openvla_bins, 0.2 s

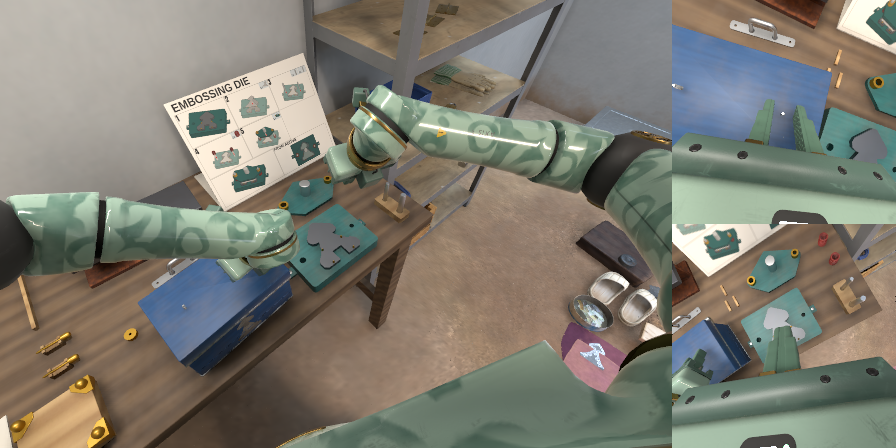R 23 -89 599, -20 18 96, 92 -31 25, 0. L -189 68 633, -45 23 86, 64 -58 49, 26. Base. Camera 1500, 0 -62 -78

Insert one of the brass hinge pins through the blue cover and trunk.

128 128 128 128 128 128 0 128 120 117 128 128 128 60 128 128 128
